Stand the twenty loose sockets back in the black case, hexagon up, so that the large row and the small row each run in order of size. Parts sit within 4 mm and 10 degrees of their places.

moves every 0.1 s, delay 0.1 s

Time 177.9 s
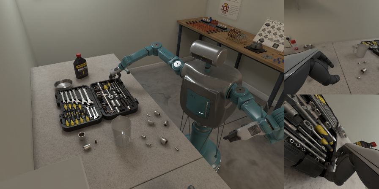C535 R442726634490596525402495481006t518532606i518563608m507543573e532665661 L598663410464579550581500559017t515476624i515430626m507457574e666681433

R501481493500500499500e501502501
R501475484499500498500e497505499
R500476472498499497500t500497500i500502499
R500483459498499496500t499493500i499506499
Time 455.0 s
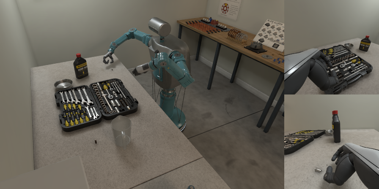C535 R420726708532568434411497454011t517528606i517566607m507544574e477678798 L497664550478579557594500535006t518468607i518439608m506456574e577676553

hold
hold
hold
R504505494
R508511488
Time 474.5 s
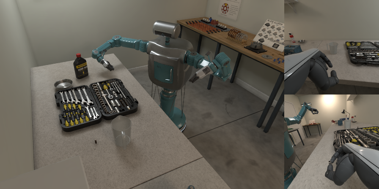C535 R436723671574566514519499402001t518534606i519556608m507544568e439679738 L580664531452579539563500577006t518468607i518439608m506456574e648676574

R500522501
R500516501
R500512500
R500509499
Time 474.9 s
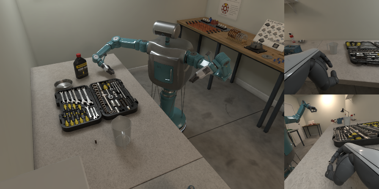C535 R436732671575565514518500402001t518534606i519556608m507544568e438680737 L580664531452579539563500577006t518468607i518439608m506456574e648676574

R500507500
R500506500
R500504500
R500502500
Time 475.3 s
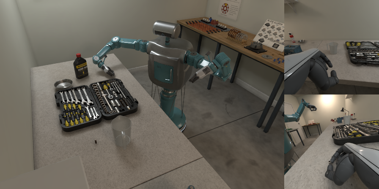C535 R436735671575565514518500402001t518534606i519556608m507544568e438680736 L580664531452579539563500577006t518468607i518439608m506456574e648676574

hold
hold
Rt500502499i500498499
Rt500501500i500499500
Rt500499500i500501500
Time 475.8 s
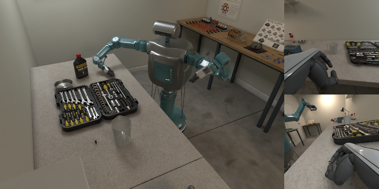C535 R436735671575565514518500402001t518534606i519556608m507544568e438680736 L580664531452579539563500577006t518468607i518439608m506456574e648676574

Rt500498500i500502500
Rt500497500i500502500
Rt500497500i500503500
Rt500494500i499508499m500500502
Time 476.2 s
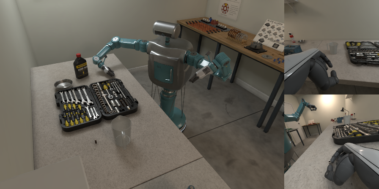C535 R436735671575565514518500402004t518532607i519558608m507544568e438680736 L580664531452579539563500577006t518468607i518439608m506456574e648676574

Ri499509499m500500504
Rt500497500m500500505
Ri499503500
Rm499500502
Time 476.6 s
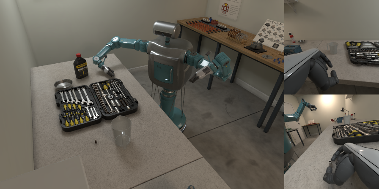C535 R436735671575565514518500402013t518527606i518567608m507544572e438680736 L580664531452579539563500577006t518468607i518439608m506456574e648676574

hold
Rm500500501
R500500500498498503500m500500501
R500499500497497507500
R500498500495495510500
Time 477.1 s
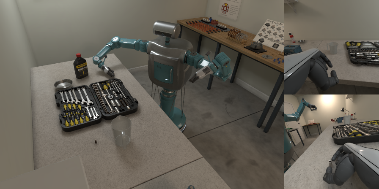C535 R436735671573567514520499402013t518527607i517567608m506543574e438680737 L580664531452579539563500577006t518468607i518439608m506456574e648676574

R501499500494494513500
R501499500493494515500
R501498500493493516500
R501498500493493516500
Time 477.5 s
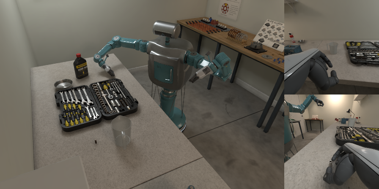C535 R436735671557581512528494404013t518527607i517567608m506543574e440679741 L580664531452579539563500577006t518468607i518439608m506456574e648676574

R501499500493493516500
R501499501492493516500
R501498500492492516500
R501498500492492516500
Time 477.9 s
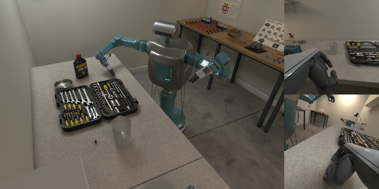C535 R435735671536593508540492409013t518527607i517567608m506543574e444679746 L580664531452579539563500577006t518468607i518439608m506456574e648676574

R501498500493493516500
R502499501493493516500
R502499501492493516500
R501499500492493516500
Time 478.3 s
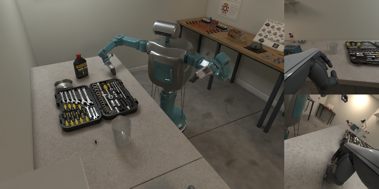C535 R435734671512599500552493415013t518527607i517567608m506543574e448679752 L580664531452579539563500577006t518468607i518439608m506456574e648676574

R501499500493493516500
R501499500493493515500e510505512
R501499501493494514500
R501499501494495512500
